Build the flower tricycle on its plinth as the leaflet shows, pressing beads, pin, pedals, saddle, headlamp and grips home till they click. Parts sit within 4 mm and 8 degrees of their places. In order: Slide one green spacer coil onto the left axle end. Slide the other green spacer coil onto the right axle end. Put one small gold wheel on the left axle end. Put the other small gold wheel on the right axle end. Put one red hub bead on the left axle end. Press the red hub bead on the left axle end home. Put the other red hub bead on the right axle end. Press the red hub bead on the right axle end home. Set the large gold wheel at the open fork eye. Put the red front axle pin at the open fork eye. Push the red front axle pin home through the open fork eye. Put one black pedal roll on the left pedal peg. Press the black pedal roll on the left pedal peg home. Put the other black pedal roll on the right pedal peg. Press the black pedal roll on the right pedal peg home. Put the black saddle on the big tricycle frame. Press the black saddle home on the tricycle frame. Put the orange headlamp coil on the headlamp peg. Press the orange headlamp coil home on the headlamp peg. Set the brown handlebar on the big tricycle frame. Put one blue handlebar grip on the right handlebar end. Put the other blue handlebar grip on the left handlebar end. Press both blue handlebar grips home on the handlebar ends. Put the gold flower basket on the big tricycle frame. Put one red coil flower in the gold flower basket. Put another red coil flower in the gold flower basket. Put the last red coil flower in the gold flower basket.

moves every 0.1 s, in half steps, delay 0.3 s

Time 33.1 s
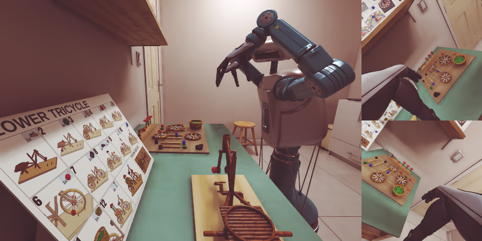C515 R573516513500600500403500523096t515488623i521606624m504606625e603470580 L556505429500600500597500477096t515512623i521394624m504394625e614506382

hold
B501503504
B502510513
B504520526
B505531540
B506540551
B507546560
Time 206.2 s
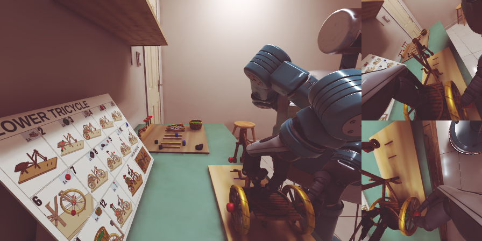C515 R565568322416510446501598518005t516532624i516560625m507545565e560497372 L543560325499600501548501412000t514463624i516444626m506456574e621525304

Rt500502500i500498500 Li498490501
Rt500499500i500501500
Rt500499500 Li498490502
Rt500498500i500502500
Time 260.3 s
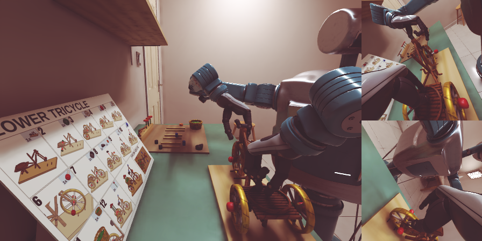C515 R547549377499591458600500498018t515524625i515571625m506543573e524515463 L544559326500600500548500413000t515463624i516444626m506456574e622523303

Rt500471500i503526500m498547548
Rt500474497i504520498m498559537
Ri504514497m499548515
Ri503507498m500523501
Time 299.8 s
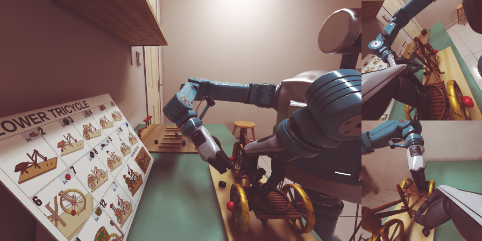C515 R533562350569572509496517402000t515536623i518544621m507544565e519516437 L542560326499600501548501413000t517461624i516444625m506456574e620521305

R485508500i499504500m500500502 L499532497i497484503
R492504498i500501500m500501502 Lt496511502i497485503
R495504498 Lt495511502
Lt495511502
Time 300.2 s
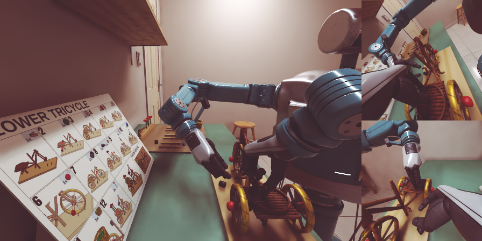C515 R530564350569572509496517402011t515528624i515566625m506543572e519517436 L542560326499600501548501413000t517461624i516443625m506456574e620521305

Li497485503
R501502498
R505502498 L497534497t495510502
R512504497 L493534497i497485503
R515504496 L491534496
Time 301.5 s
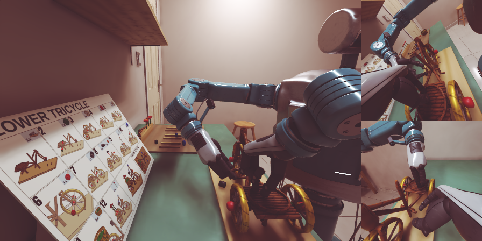C515 R534564350569572509496517402013t515527624i515567625m506544574e519517437 L542560326500600501548501413000t515465625i516445626m506456574e620521306

Lt495505501
Rt500505500i500495500 Lt496504501i497483499
Rt500505500i500495500 L494534499t496504501i497484500
Rt500504500i501495500 Li497487501
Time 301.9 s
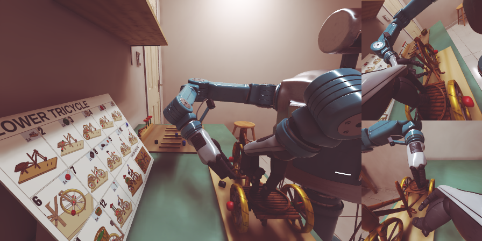C515 R534564350569572509496517402007t515531624i515563625m506544574e519517437 L542560325500600501549501413000t514464625i516443625m506456574e620521305

Rt500504500i501495500 Lt497507501
Rt500505500i501495500 Li498489503
Rt500505500i500495500 Li497490503
Rt500505500i500495500 Lt497507502
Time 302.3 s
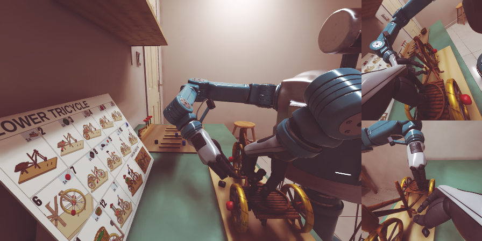C515 R534564350569572510496517402000t515536624i516558626m506544574e519517437 L542560325500600500549500413000t514461624i516440624m506456574e620520306

Rt500502499i500497499 Li497491503
Rt501510497i502490497m500500498 Li498491503
R495504498t502517494i503482493m500500497 Lt498506502
R492502498t502515495i503487495m500500497 Li498491503
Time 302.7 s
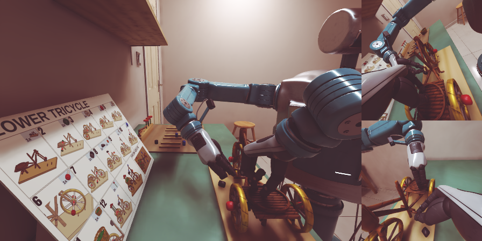C515 R533564350569572510496517402000t515540625i516554626m506544574e519517437 L541560325500600500549500413000t514462624i516441624m506457574e620520306

R492502498t502513496i502490496m500500497
R494502499t501501500i498502501m500500497
Rt502514496i498489495m500500497 Li498490502
Rt503517495i500486494m500500497
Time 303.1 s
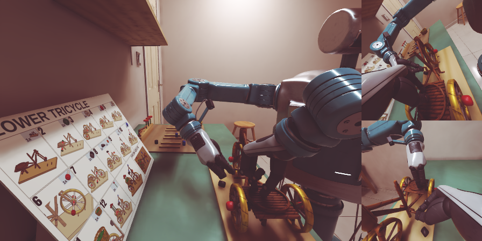C515 R533564350569572509496517402000t514543624i520549625m506544571e519517437 L541560325500600500549500413000t515463625i516443626m506457574e619520306

Rt504515495i502486495m500500497 Lt498504500
Rt505520493i503481492m500500497 Lt498503500
Rt504520492i500478490m500500497
Rt504499500i499501500
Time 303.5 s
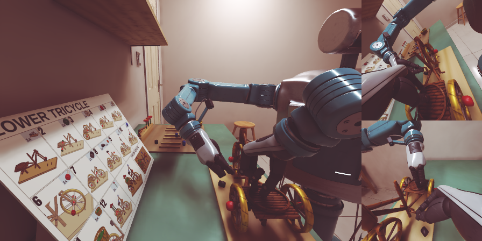C515 R532564350569572509496517402000t513545624i520551626m506544567e519517437 L541560325500600500549500413000t515464625i516444626m506456574e619520306

Rt505499500i500503501m500500502
R495502498m500500506 Lt499501500
Rt503501499i500502501m500500507
R495504498t503504498i501499499m500500505 Lt499500500
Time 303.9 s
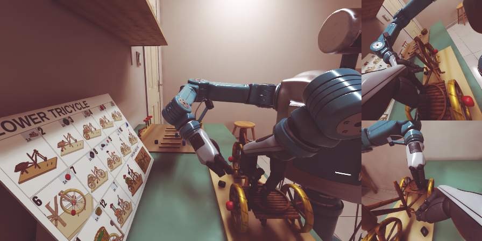C515 R533564350569572509496517402000t510541625i518549625m506544564e519517437 L541560325499600501549501413000t515465624i516444626m506457574e619521306

Rt503505498i501497499m500500502
Ri501496499m500500499 Lt499499500i498488502
Rm500500498 Lt499498500
Rm500500497
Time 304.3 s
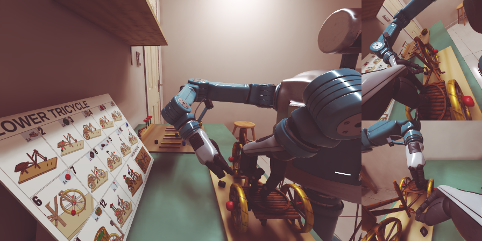C515 R532564350569572509496517402000t512541624i518551625m506544572e519517437 L541560326499600501549501413000t515465624i516444626m506456574e619521306

Ri501497499
R492502498t502501500i500501500m500500499 Lt499498500
R487500499t502491500i499510501m500500503
R479498502500504500500t502483500i498521502m500500505 Li498490502
R473498505499510502500t502482500i499522501m500500505e500494513 Lt499498500
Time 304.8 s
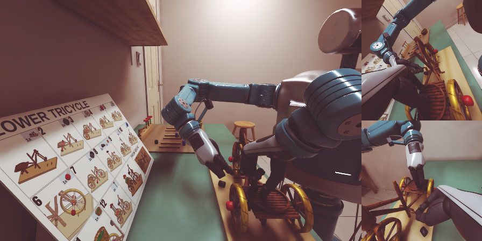C515 R532564350569572510496517402000t512541624i519550625m506544569e519517437 L541560325499600501549501413000t515464624i516443625m506456574e620521306

R470502513497520503500t501488500i498515499e502492534 Li498491502
R472508518495528502500i498505498
R476510524490532502500
R477512527488536501500 Lt500498500i498492502
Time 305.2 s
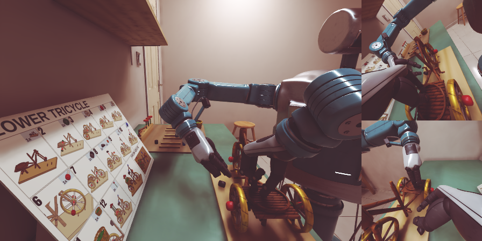C515 R528563350569573506491516402016t514525624i517568627m506544574e519516440 L541560325499600500549501413000t515463625i516442625m506456574e620521306

R478512529487538500500
R482512529487536500500t500501500
R487514525487530499500 Li498492502
R489520519487524499500 Li498493502
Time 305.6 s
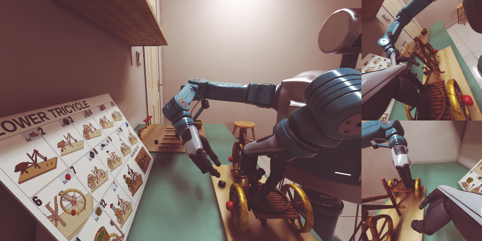C515 R524565355566573484467509406020t515522624i516570626m506544574e521518455 L541560325499600500549501413000t515463625i516442626m506456574e620521306

R490524513492516498500
R493524506496508498500 Lt500498499
R495518502500504500500
hold
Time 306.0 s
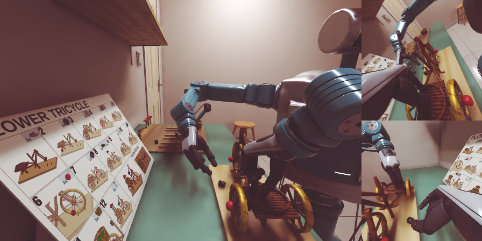C515 R522567359561571465449501414019t515523624i516570626m506544574e524521465 L541559325499600500549501413000t515463625i516443626m506456574e619521306

R496504498500500500500
Li498491501
Lt501496499
hold
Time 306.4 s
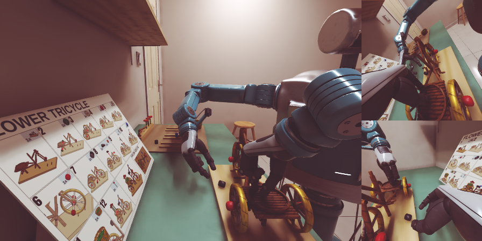C515 R521570360560570461446500416019t515523624i516570626m506544574e525522467 L541559325499600501549501413000t515464625i516444626m506456574e620521306

hold
hold
R502506495
R509510489501498498500
R520518481499496497500 Lt501496499
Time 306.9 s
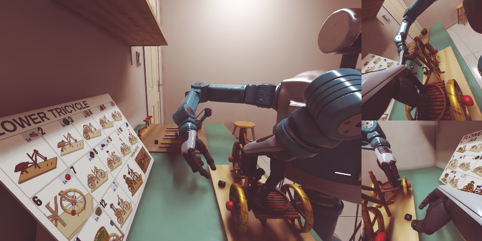C515 R521570360560570461446500416019t515523624i516570626m506544574e525522466 L541560325499600501549501413000t515463625i516443626m506456574e620521306

R526524477499496497500e491496481
R523528480 Li498493502
R514528484
R505524494
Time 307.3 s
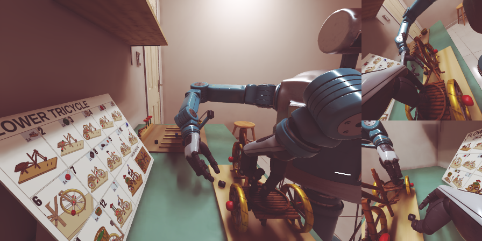C515 R525572358561570462447500415019t515523624i516570626m506544574e524523465 L541560325499600500549501413000t515463625i516443626m506456574e619521306

R501516498 Lt501497499i498492501
hold
R496508498500498500500 Lt501499499
Rt500500501 Lt501500500
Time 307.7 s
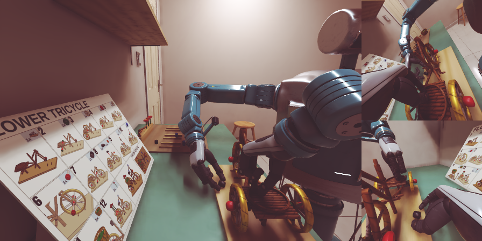C515 R528576355561569462448500415019t515523624i516570626m506544574e523523461 L541560326499600501548501413000t515461624i516445625m506456574e619521306

R499506497i500499500
Rt500504500i500495499m500500499
Rt499500500i499500500m499500500 Lt501501501i498491503
Rt499500500m500500501
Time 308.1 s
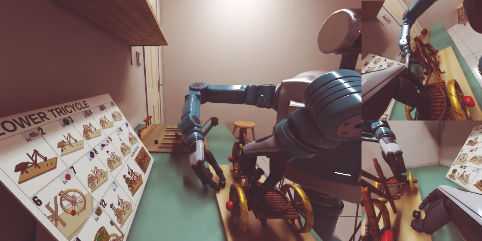C515 R527576355562569463448500414019t516523624i516570625m506544574e523523461 L541560326499600501548501413000t515461623i516444625m506456574e619521305

R499504497m500500501 Lt501502501
R501502498
Ri500501500 Li498490502
R499504497t499499500 Lt501503501i498489502
hold
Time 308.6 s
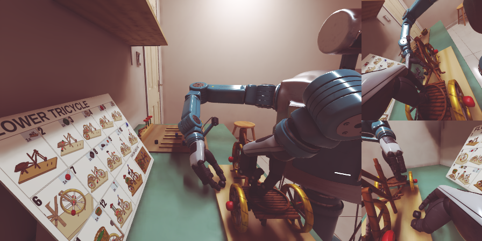C515 R528576355562569463449500414017t516524625i515569625m506543575e523523461 L541560326499600501548502413000t515461624i516445625m506456574e619521305

hold
Rt499503500i500497500 Lt501504501
Rt500505500i500495500 Lt501505501i498489502
Rt500505500i500495500
Rt500506500i500495500 Li498489503
Rt499506500i500495500 Lt500506502
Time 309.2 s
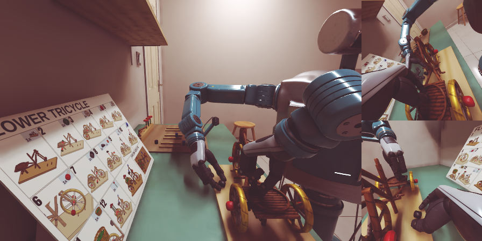C515 R528576355562569463449500414017t515524625i515569625m506544575e523523461 L541560326499600501548501413000t515461624i516444625m506456574e619521305

Rt499506500i500495500
Rt499506499i500495500 Lt500506502i497487503
Rt499507499i501495500
Rt499503499i500497500 Lt500507502
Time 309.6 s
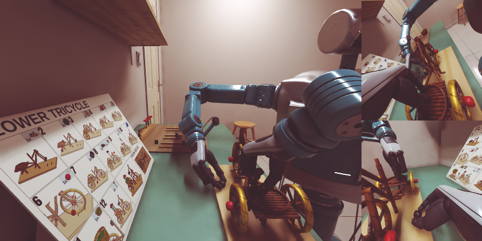C515 R528576355562569463449500414008t516530625i515562626m506544575e523523461 L541560326499600501548501413000t515461624i516445625m506456574e619521306

Rt500506498i501494498m500500499 Li497486503
Rt500511497i502490496m500500497
Rt500512496i502488495 Li497485502
Rt500508498i501493498m500500497 Lt500507502i497484502
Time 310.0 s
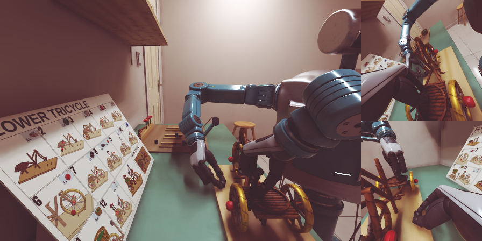C515 R528576355562569463448500414004t516532625i516560626m506544574e523523461 L541560326499600501549502413000t515461624i516446626m506456574e619521306

R494502499t500507498i500496499m500500497 Li497484501
R490500502m500500497 Lt500508502i497483501
R484496506t500506498i501494498m500500497 Lt500509502i498483500
R481490507m500500497 Li498483499
